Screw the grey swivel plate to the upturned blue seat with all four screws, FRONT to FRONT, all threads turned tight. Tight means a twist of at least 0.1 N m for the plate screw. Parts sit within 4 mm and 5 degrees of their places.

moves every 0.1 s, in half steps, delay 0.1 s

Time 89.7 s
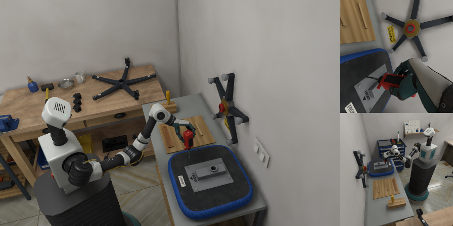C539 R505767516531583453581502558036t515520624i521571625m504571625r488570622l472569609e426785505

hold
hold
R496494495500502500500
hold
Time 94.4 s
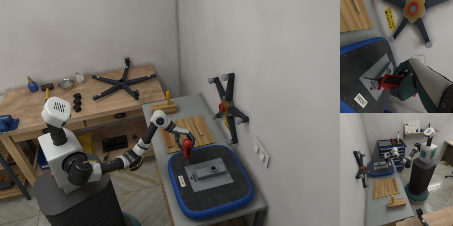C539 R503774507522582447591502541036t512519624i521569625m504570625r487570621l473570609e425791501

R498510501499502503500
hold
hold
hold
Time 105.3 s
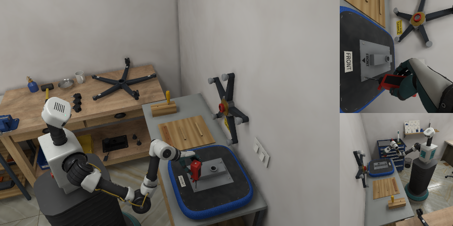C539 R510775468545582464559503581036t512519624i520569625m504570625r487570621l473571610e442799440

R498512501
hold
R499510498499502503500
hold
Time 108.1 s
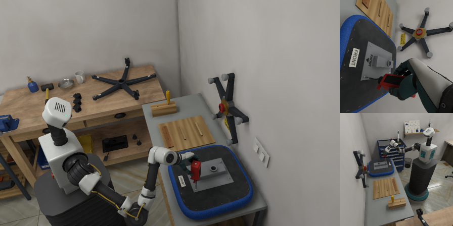C539 R510774467552582477536503593036t515519625i520570626m504570625r488569621l473567608e440791419

R496488506502498499500t500538486i500482495l499506501
Rl500502500
Rt499537487m501490497l500498500
hold
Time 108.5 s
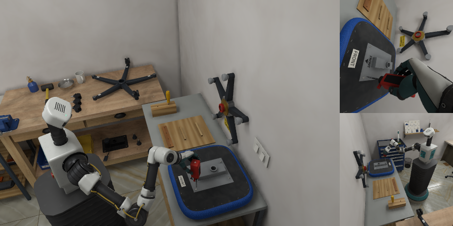C539 R509773467553582478535502594036t516520624i520571626m504571625r488569621l472572610e440789416

hold
R519482511500504500500
R543470519500508500500
R578466531501512502500
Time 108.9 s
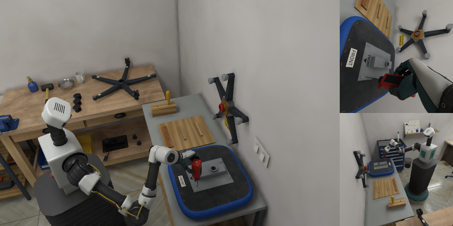C539 R512771468552582478536502593036t515520624i520571626m504571625r488570622l472570610e442790420

R600470540498516501500
R607478546496518502500
R599482543496516500500
R592486538496514500500
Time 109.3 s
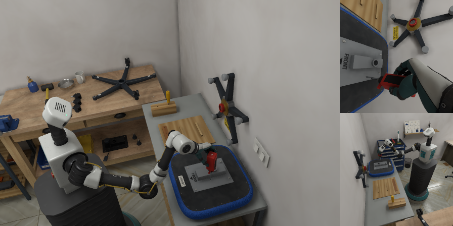C539 R533768476547584472547504588036t515520624i520571626m504571625r488570622l472570610e450785452

R582492531497514499500
R572498529497512499500
R568502525499512498500
R556508524499508498500
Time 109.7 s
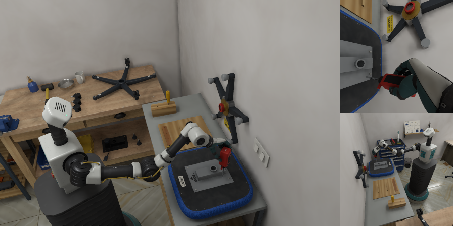C539 R550768482543584466555506584036t515520624i520571626m504571625r488570622l472570610e454770467

R536514518498506496500
R516508510
R502498504
hold
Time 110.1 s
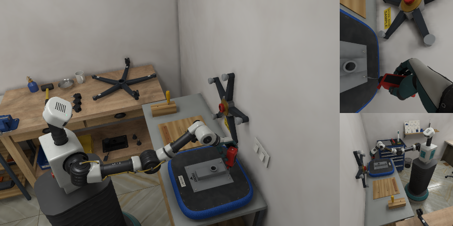C539 R558771485542583464558506581036t515520624i520571626m504571625r488570622l472570610e454761472

hold
R496496500
R497502499
R497508499
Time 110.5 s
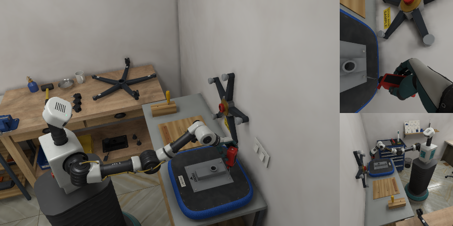C539 R558771485543583464558506581036t515520624i520571626m504571625r488570622l472570610e454761472

R497508499
R497504499500500500500
R496500500
R494500501
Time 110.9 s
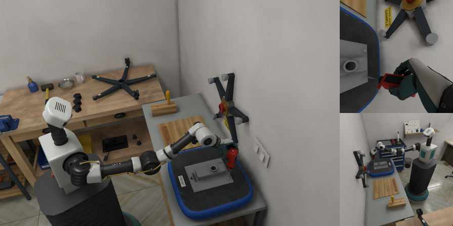C539 R558773484542583464558506581036t515520624i520571626m504571625r488570622l472570610e454762472

hold
hold
hold
hold
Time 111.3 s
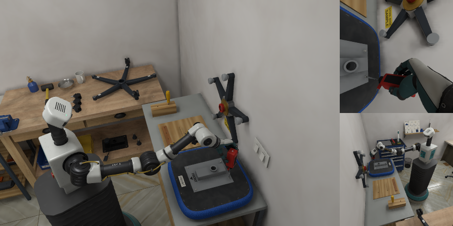C539 R558774484542583464558506581036t515520624i520571626m504571625r488570622l472570610e454763471

R496500500
R496506500
R496512500
R496514500
R497516499
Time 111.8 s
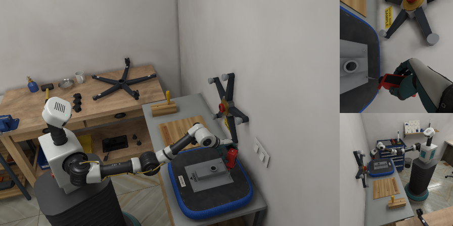C539 R558774484543583464558505581036t514520624i520571626m504571625r487570622l472571610e454764471

R497516499499502503500
hold
hold
R497514499
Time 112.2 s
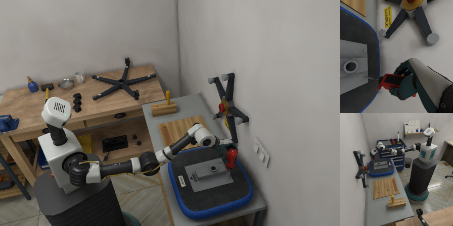C539 R558774484543583464559505581036t513520624i520571626m504571625r487571622l472571610e454764471

R497514499
hold
hold
hold
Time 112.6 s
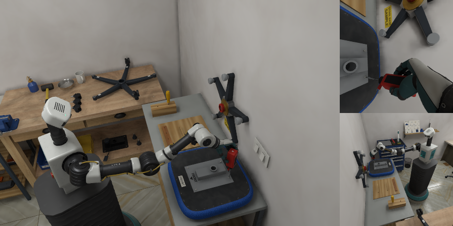C539 R558775484543583464559505581036t513520624i520571626m504571625r487571622l472571610e454764471

R496514500
hold
R496514500499502503500
hold
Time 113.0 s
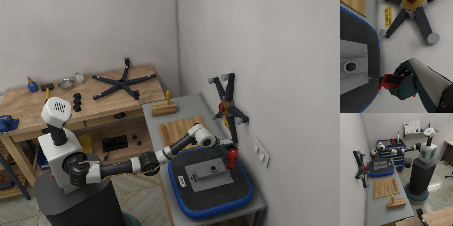C539 R558775485543583464559505581036t513520624i520571626m504571625r487571622l472571610e454764471

hold
hold
R497514499
hold
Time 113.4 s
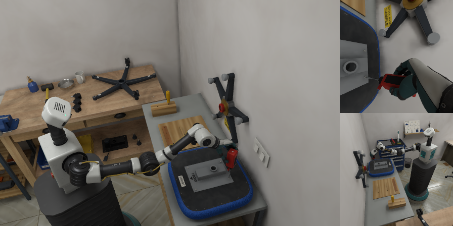C539 R558775485543583464559505580036t513520624i520571626m504571625r487571622l472571610e454764472

hold
R495514498
hold
R497514499
